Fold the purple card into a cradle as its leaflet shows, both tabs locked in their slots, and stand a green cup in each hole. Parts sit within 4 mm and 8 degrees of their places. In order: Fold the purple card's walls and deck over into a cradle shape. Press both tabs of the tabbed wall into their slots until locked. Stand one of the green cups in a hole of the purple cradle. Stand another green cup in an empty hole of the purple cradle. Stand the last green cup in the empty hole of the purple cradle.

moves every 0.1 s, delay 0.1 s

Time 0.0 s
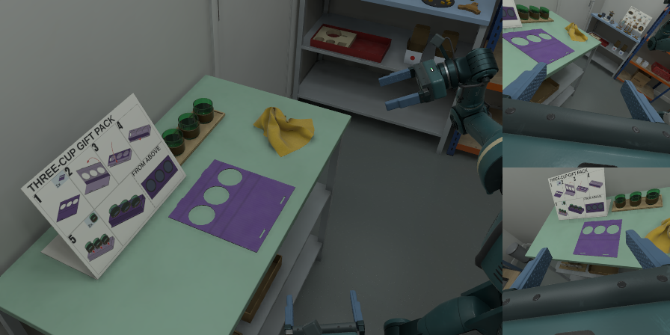C543 R575665491408539503508513599110e650706523 L531704380505518598599485498110e589737308

hold
B503499499
B511496498
B522492496
B533487495
B543484493
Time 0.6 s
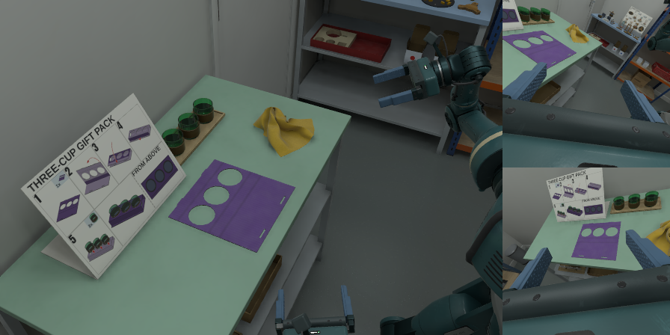C543 R569665496408539504510512599110e643706528 L523704385505518598599485497110e580737313

B550481492
B556479490
B559478490
B560477490
B559477490
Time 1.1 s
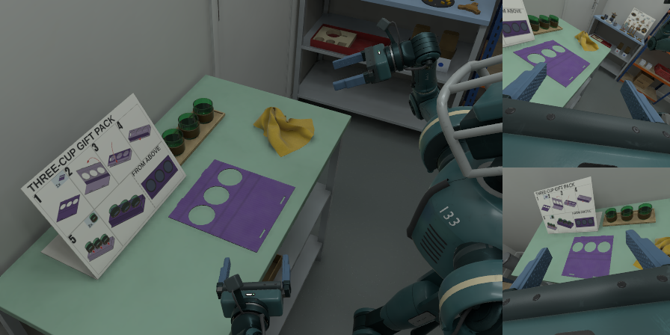C543 R543665515408539507513513598110e619706543 L494704406509518598599485494110e548737331

B556478490
B551481491
B544484492
B536487494
B526490496
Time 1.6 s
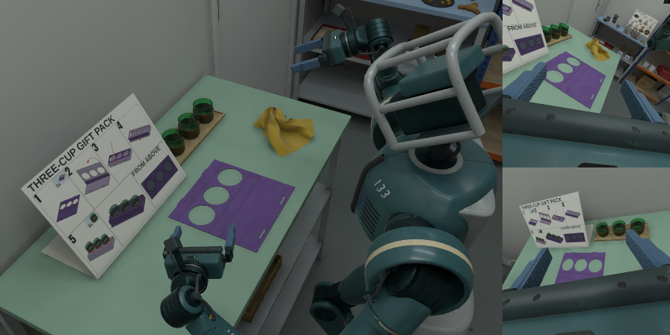C543 R521666533409539510516513598110e599706558 L468704426512518597598485490110e521737348

B515494497
hold
hold
hold
hold
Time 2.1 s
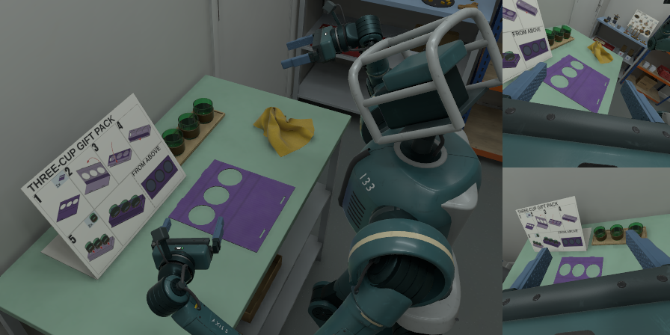C543 R520665534409539511517513598110e597706560 L467704427513518597598485490110e517737351

hold
hold
R488514498501493499460 L505508506498503502460
R476529496503486498460 L509516513496505503460
R471535496503483498460 L511519516496506503461
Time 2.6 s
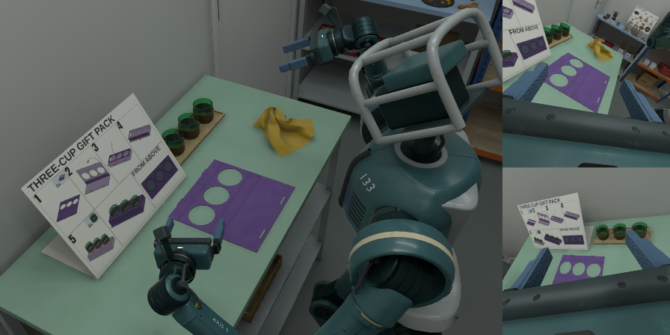C543 R514672533409541502507510599099e596712558 L468707430516522596598487487098e517737352

R472534495503483498460 L512519516496506504500
R473534494503483498467 L511519515495506504500
R473534495503483498500 L511519515495506504500
R472534495503483497500 L510519515496506504500
R473534495504483497500 L511519515496506503500
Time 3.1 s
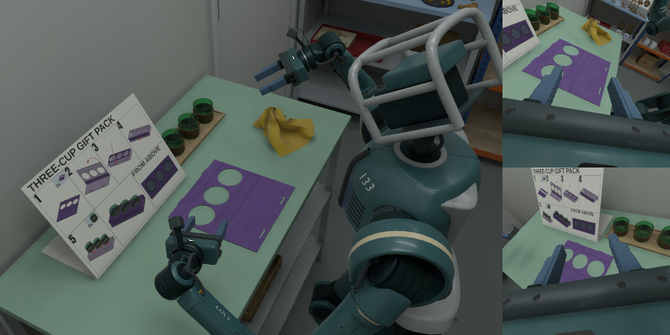C543 R498692530415546473472505596057e596720553 L475719439526532591597493475068e517739355

R474534496504483498500 L511519514495506504500
R474534496503484498500 L511519514495506504500
R473535496503484498500 L510519515496506504500
R474534496503483498500e477502500 L510519515496506504500
R474534497503483498500e471504498 L510519515496506503500
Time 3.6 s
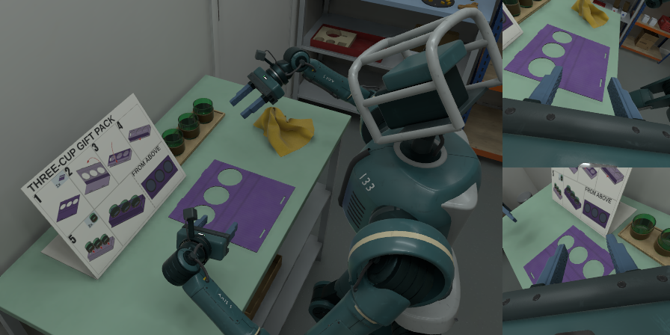C543 R485709527428550452446502584057e589721554 L480729447532541585594497466068e517739359

R474534497503484498500e468505496 L510519514496505503500
R475534497503484498500e465506493 L510519514496504503500
R475534497503483498500 L510519514497504503500
R475536496504483497500 L508519514497504502500
R476537494504484497500 L507519514498503501500e504505511
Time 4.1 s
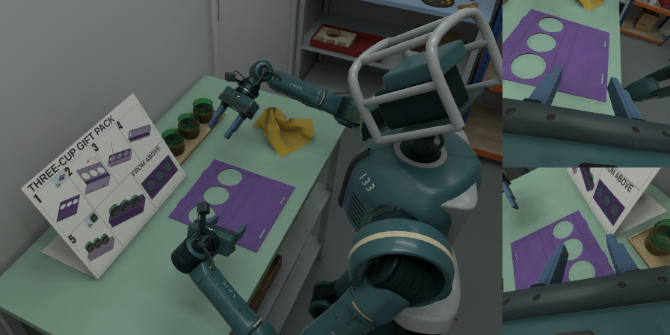C543 R469730524451557434420500559057e569723549 L486740456538548579590499457068e517741364

R478538490503486498500 L507517513499501501500e506506510
R482539486503488499500 L507516511499501501500
R487536483502491499500 L506514510499501501500
R491530483501494499500 L505513509
R495517490501497499500 L503508505
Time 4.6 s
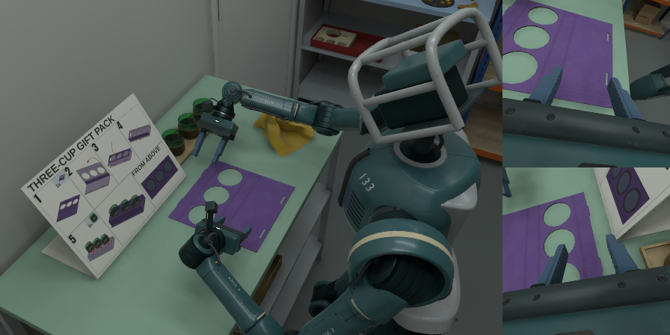C543 R461749516466560427410500543057e554725541 L489748461538550578590500456068e519743368

R498505497
L500500500
hold
R500501499 L501501502
R498508491 L505507510
R496515483 L510515519
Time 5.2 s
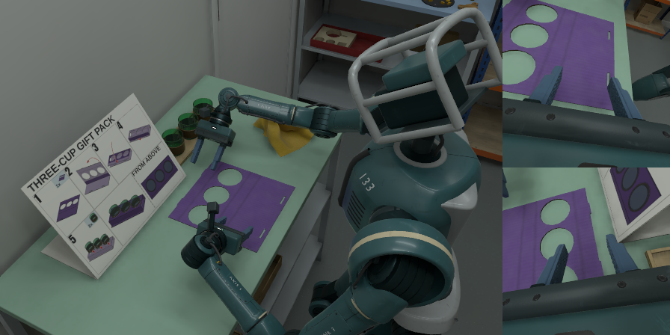C543 R461749515465560428410500543057e553726540 L489749462538550578590500456068e520744369

R495518479 L512518523
R495518480 L512517522
R496516484 L509517517
R496515488 L506517511
R497512492 L504516507
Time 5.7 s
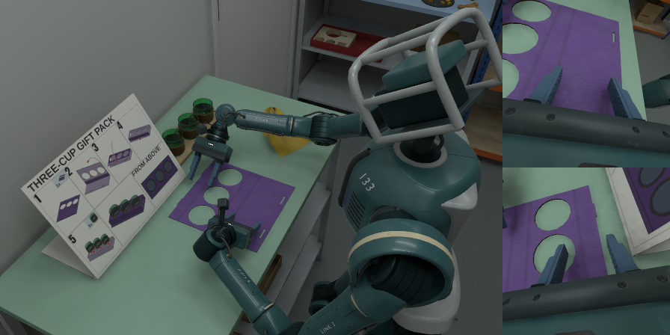C543 R458759505466560428410500543057e552730535 L495759473538550578590500456068e523746375

R498510495 L503515504e506503506
R498506498 L502516500498501500500e505503504
hold
hold
hold
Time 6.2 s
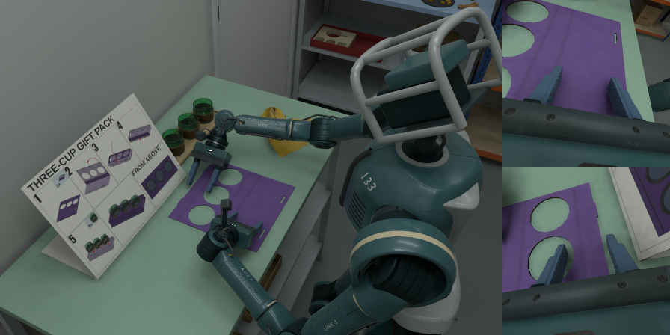C543 R458761504465560428410500543057e552730534 L496759475539547579589501455068e524746377

R499506499501499500460
R499506499501499500460
R497506500501500500460
R498506499500500500460
R498506499501501500490
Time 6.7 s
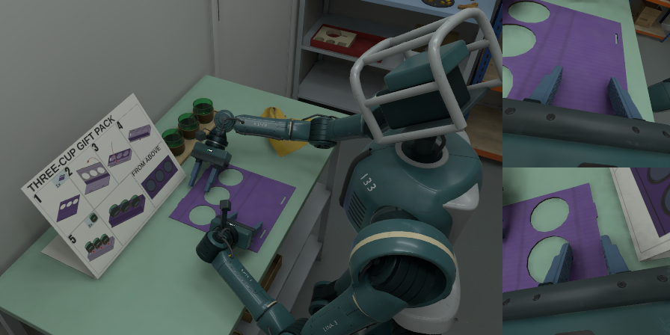C543 R458761503466560427409500542043e551730534 L496759475539547579589501455068e524747377

R498506499501501500490
R498505499501500500490
R498503499 L500517498
R498500499501500501500
R499493499503500506500e508505501 L500518497
R499486498506500512500
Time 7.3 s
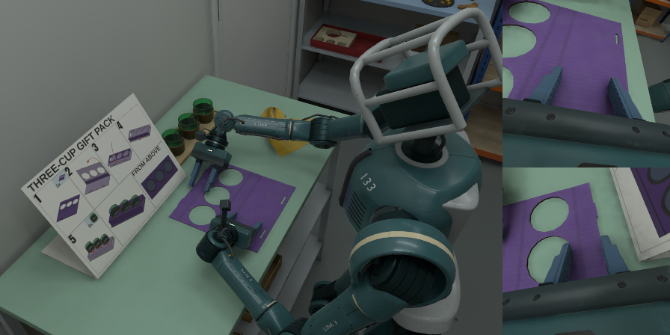C543 R458760503465560428410498543043e553731535 L495759475539547579589501455068e524747377

R500482498507500515500
R501482497507500515500
R502482497507500515500
R503482496506500515500
R504482496506500516500
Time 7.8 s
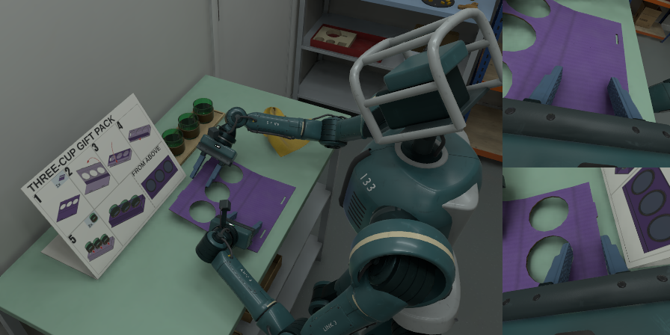C543 R460750503447557438415465540043e563734538 L495759475539546579589501455068e524747377

R505482495506499516500
R506482495506499515500
R508482494507499515500
R509481493507499515500e520505500
R510482493507499515500
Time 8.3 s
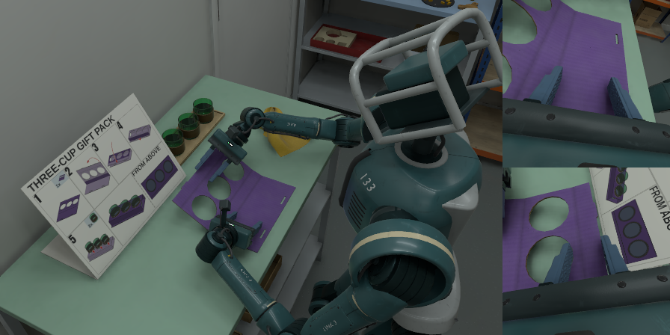C543 R465741500432548445429438533043e574736540 L495759475539547579589501455068e524747377

R511483492506499515500
R512484492506499515500
R513485491507499515500
R513486491507499515500
R514487491507499515500
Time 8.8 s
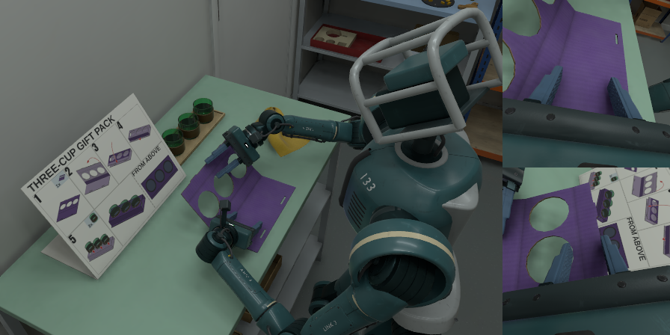C543 R472733497420534451450416524043e586737540 L495759475539547579589501455068e524747377

R514488490507498515500
R515490490507498515500
R515491491506499514500
R509494494504499509500
R502497497
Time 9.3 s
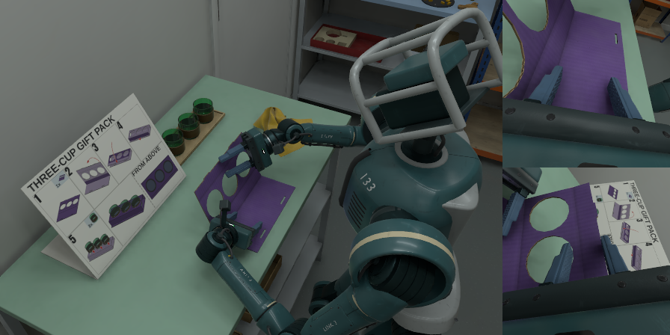C543 R480729493414519453472405513043e597738538 L496759475539547579589501455067e524747377

hold
hold
R498499499500499501510
R496499500499499499508
R491501503497500493500
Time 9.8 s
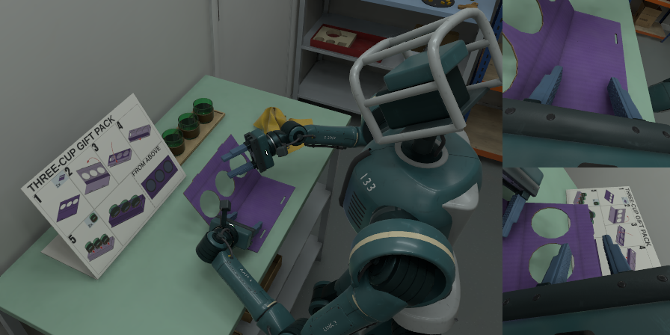C543 R480728493414518453472405513052e597738538 L495759475539547579589501455068e524747377

R487503507495501487500
R485504508494502484500
R484504508494502483500
R484504508494501483500
R485503508493501484500
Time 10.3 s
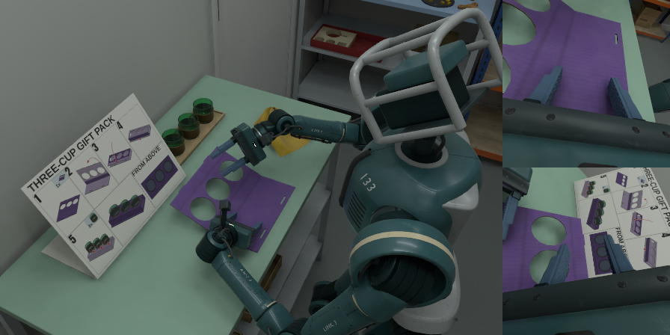C543 R472729496421537451447418523051e583737540 L495759475539547579589501455068e524747377

R486503508493502484500e473495501
R486503507494502484500
R485503507494502484500
R485503508494502484500
R486503507494501484500
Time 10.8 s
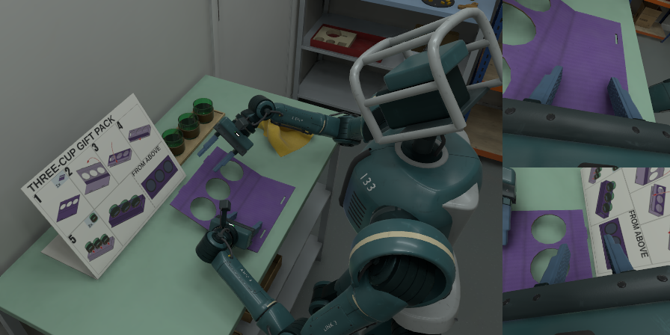C543 R464731500435555448425444534051e568733541 L495759475539547579589501455068e524747377

R486502507494501484500
R486502507494502483500
R486503507493502483500
R486502507493502484500
R488502507494502485500
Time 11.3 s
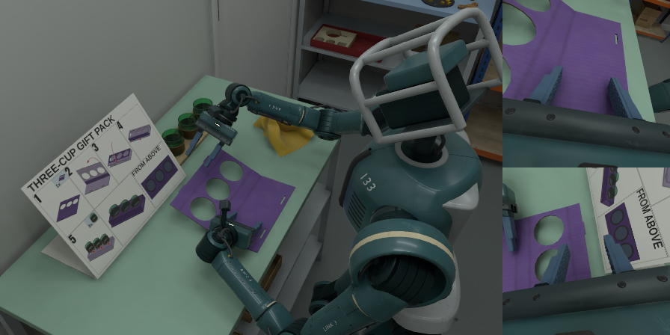C543 R458731503451566442413471541051e553726540 L495759475539547579589501455068e524747377

R492501504497501491500
hold
hold
R499502501
hold
hold
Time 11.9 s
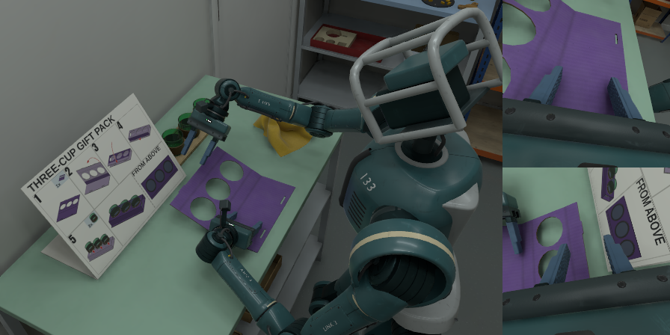C543 R456731504456568441412479542051e549724539 L495759475539547579589501455068e524747377

R498502501
R498503501
hold
R498502501
hold
hold
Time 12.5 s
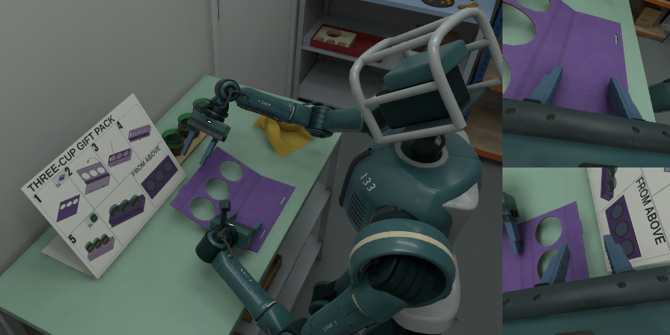C543 R456732504456568441412479542051e549724539 L495759475539547579589501455068e524747377

R496508502499500496460 L502518497
R493514503498500492460
R491517503497500490460 L502518497
R492517504497500490460
R492517504498500490467
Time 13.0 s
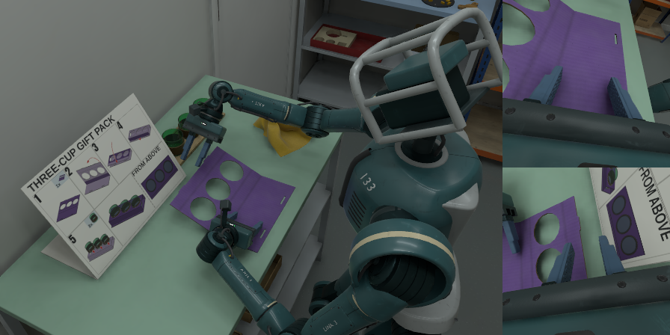C543 R453737505464571439410490542028e544721536 L496759475539546579589501455068e525747377

R493518504498501491500
R495519502498501492500
R498520501498500492500
R501521500499500493500
R503519499499500494500
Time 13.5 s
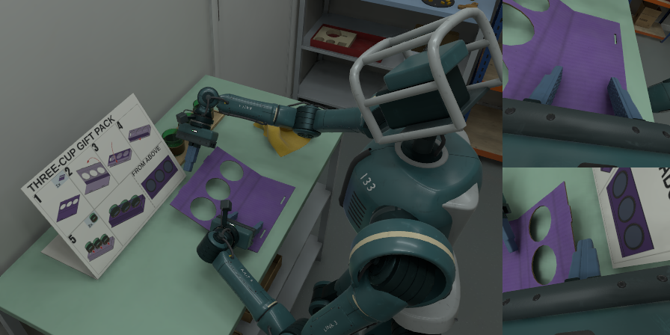C543 R451747506475573436410507543000e538719533 L496759475539546579589501455068e525747377

R506508498
R509493496e508507502
R513480494
R516472492501500500500 L500518496
R521470490501500501500 L498517492
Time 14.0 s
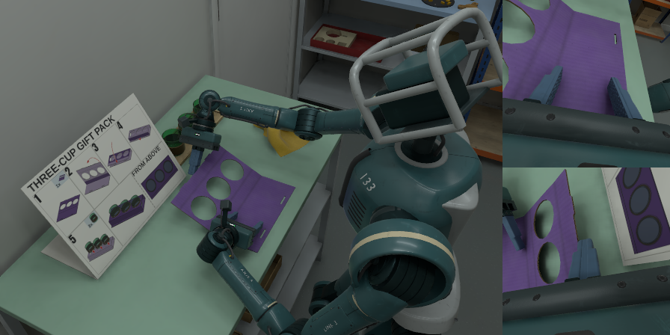C543 R457741503477574437410509543000e542721535 L496759475539546579589501455068e525747377

R524471488501500502500 L496517487
R526474487501499503500 L494517484
R528477486501499503500 L493518482
R530481484501500503500 L492517479
R532485484501500503500e519507507 L490517476
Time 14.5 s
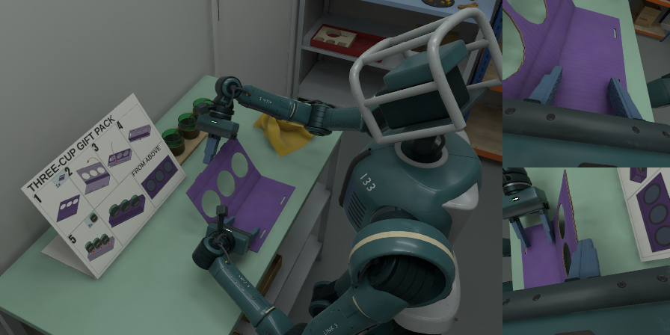C543 R470728497473574439410503543000e552723542 L493759469539546579589501455068e524746372

R533489483501499502500 L490517476
R534493482 L491517478
R535497481 L494517485
R533501483 L498517491
R520502489
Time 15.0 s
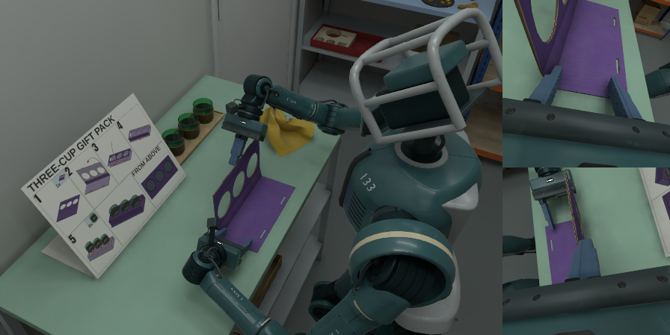C543 R491723487470574440410499544000e563726545 L488759460539547579589501455068e523745367

R506502496 L500517496
hold
R499501500
R500502499500499499540
R507506496500500500540
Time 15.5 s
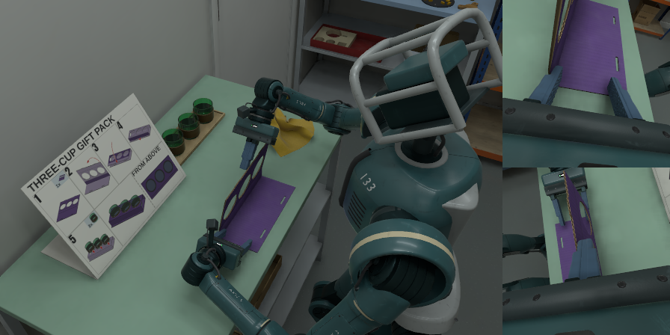C543 R493723486471574440410500543000e564726545 L488759459539547579589501455068e523745367

R515511492500500500540
R520518490e522511498
R521524489
R522530489
R521532489
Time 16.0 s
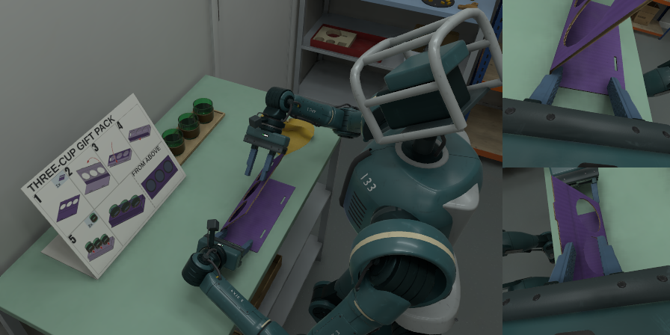C543 R503731482471574440410499543041e577731545 L489759459540547579589501455067e523745366

R518532491
R514531493
R510529496500499499500
R507526497
R504520499
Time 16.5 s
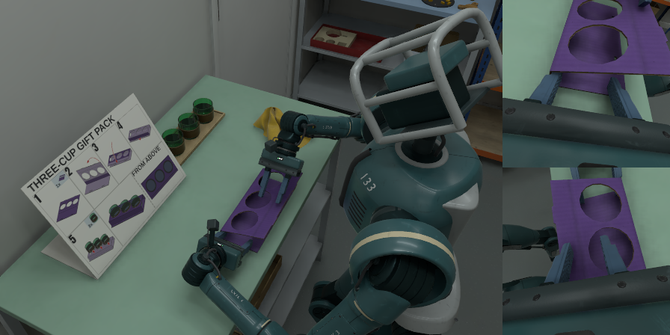C543 R511747478471574439410500543041e590734543 L489759459540547579589501455067e523745366

R501514499
R499509500
hold
hold
hold
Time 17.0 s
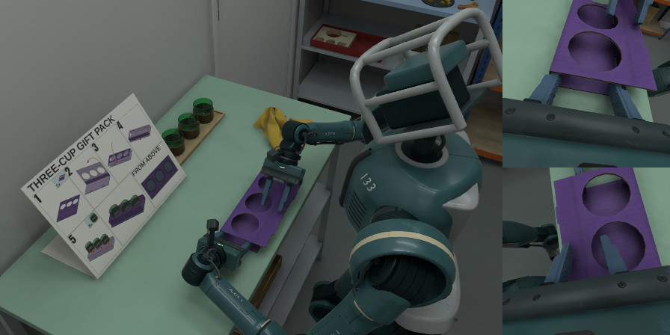C543 R512752477471574439410500543042e592735542 L489759459540547579589501455067e523745366

R502505498
R504509495
R503512496
R499514499e505505494
R497516500
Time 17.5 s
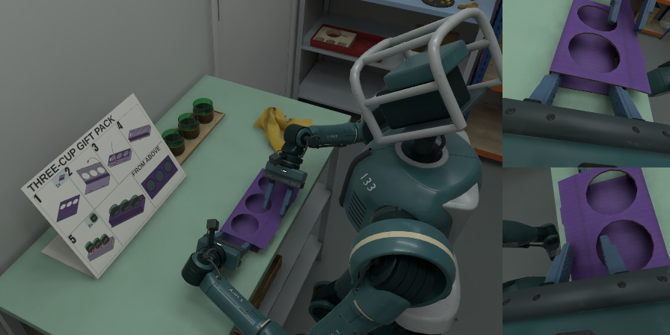C543 R513755476471574439410499543041e594735541 L489760459539547579589501455067e523745367

R496516501
R494516502
R493515504
hold
R495509503
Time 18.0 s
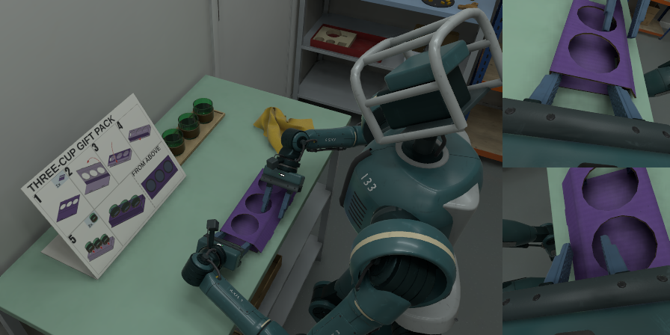C543 R512758476472573438409501542042e594736540 L489759459540546579589501455067e523745367

hold
hold
R496506502502501501460
R496506502502501501460
R496506502502501501460
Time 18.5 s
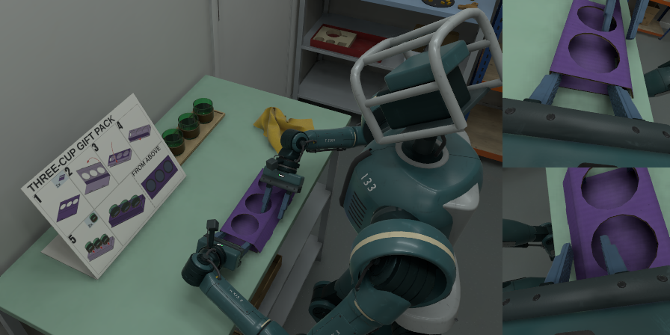C543 R513759476472574438409501542030e594737540 L488759459539546579589501455067e523745367

hold
R494504503501501501500
R496503503
R497498502
R497494502
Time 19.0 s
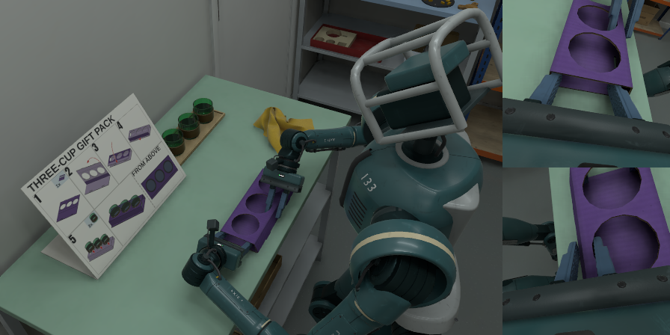C543 R513758476474574438409502541021e593736540 L489759459540546579589501455067e523745366

R496491502
R494491503
R494492504
R493494504
R493496504 L498518498
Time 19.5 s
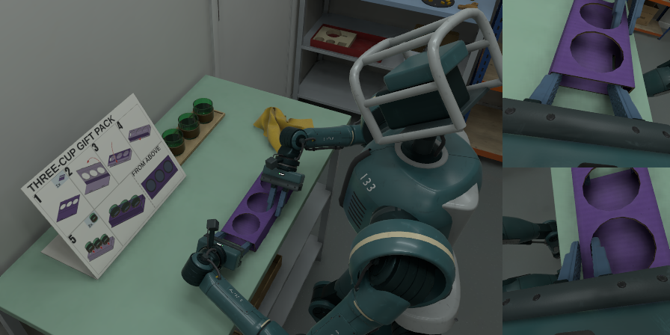C543 R513757475476576439409503541016e591736541 L489759459540546579589501454067e523745367

hold
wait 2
R495499503
R496502503
R496503503
R495503503
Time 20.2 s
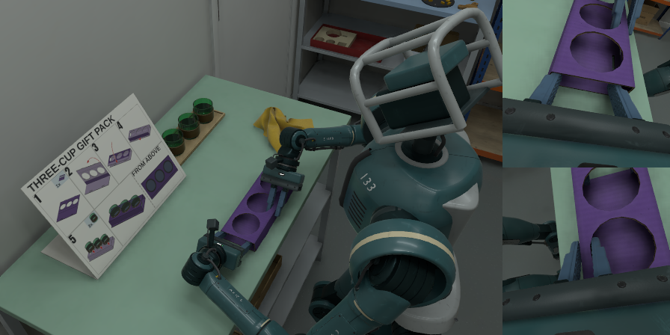C543 R513757476475574438409503541016e593736541 L489759459540547579589501454067e523745367

R494502503502502504500
R493501503503502504500
R492501504503502505500
R491501504
R490501505503503505500
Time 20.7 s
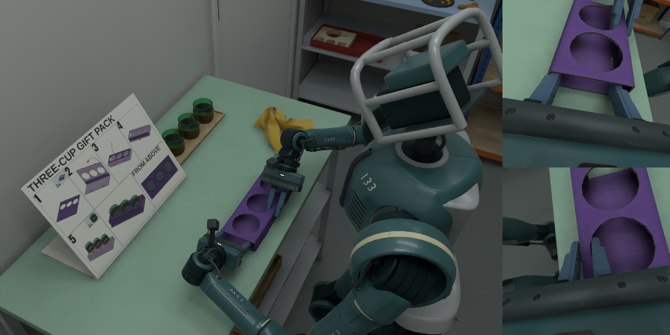C543 R513758476473574438409501541016e593736541 L489759459540547579589501455067e523745367

R490501505
R492503504
R494505503
R496507502
R497508501501503502500
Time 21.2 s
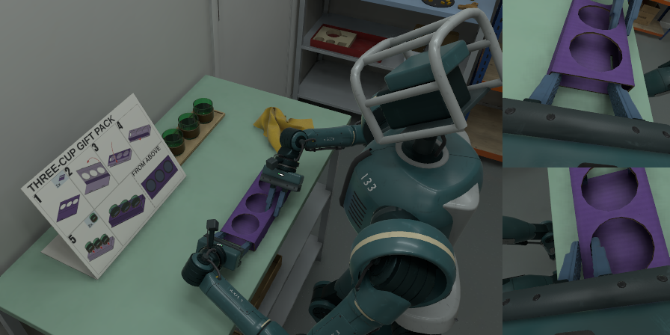C543 R512758476472574439409499540016e593736541 L489759459539546579589501455067e523745367

R497508501500503501500
hold
R497508501
hold
R497507501
R497504501500503500500
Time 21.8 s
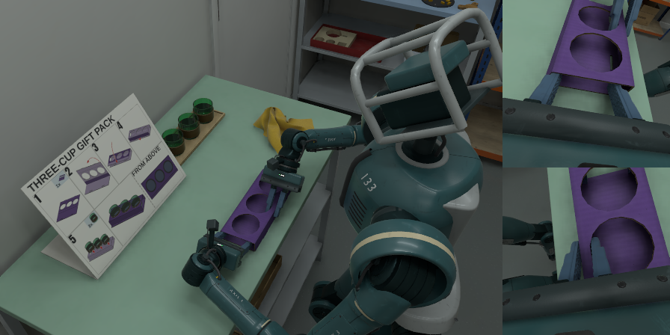C543 R512758476472574439409499541016e593736541 L489759459540546579589501455067e523745367

R497500501
R497496501
R497492501499502500500
hold
hold
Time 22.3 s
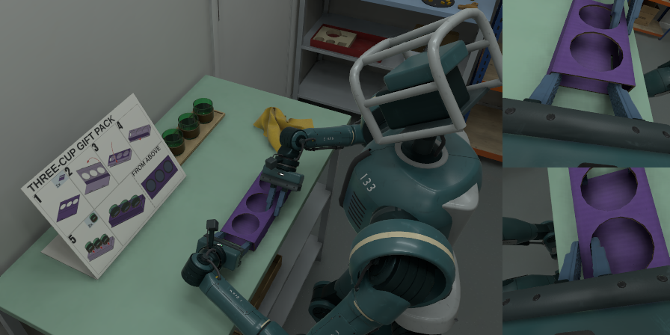C543 R512756476473574439409502542015e592736541 L488759459539546579589501455068e523745367

R499499500500501502500
hold
R499500500
R499504501
R498507501
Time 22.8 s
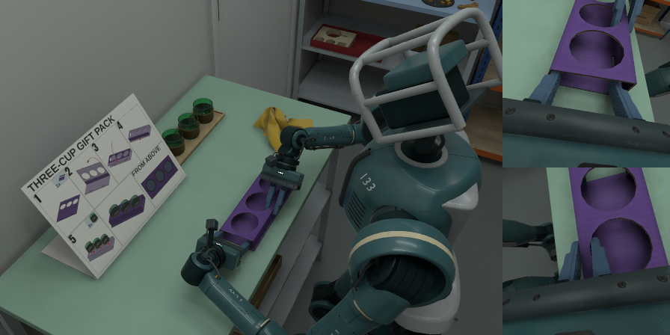C543 R512756476472574439410500543015e593736541 L488759459539547579589501455068e523745367

R498508501
R498508501
R497507501500500500500
R496507502
R495507502500500501500
R494507503501500502500
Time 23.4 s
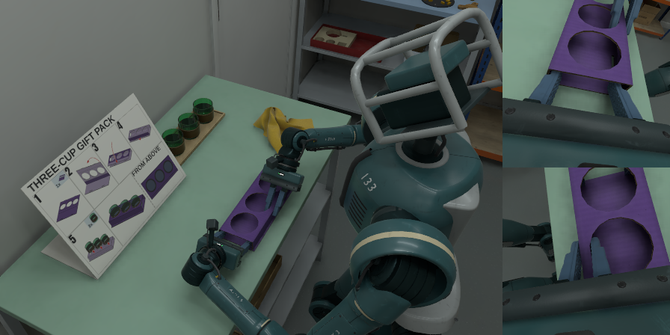C543 R511757476471574440410499543015e593736541 L488759459539547579589501455068e523745367

R493507503
R492507504
R492507504501501503500
R492507504e501504495
R493508503501501502500
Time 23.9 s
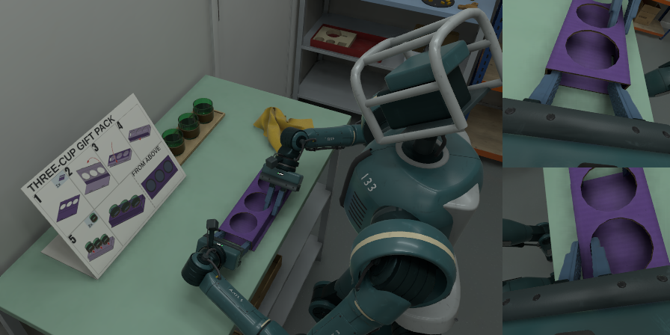C543 R511757477470574440409497542015e593736541 L488759459539547579589501455068e523745367

R495510502
R498513501500501500500
R501515500500501499500
R501516499
hold
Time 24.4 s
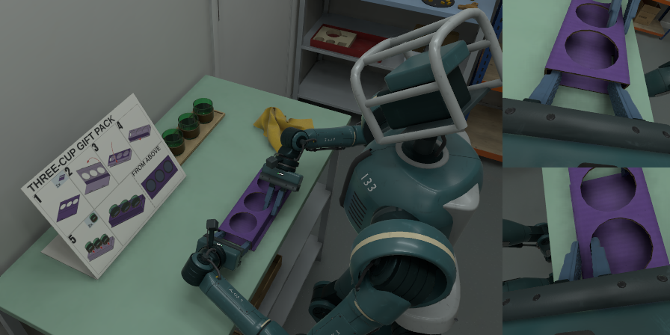C543 R511757477469574440410496543015e593736540 L488759459539547579589501455068e523745367

hold
R500512500499500497500
R500507500
R500503500499500497500
R500499500499500497500
R500498500
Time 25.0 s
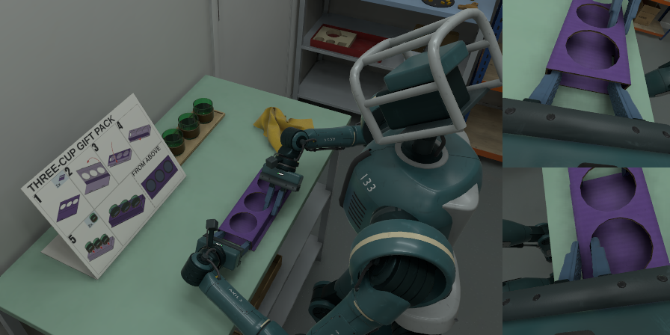C543 R511757477470574440410498543015e593736541 L488759459539547579589501455068e523745367

hold
hold
hold
R499503501
R498505501
R498507501
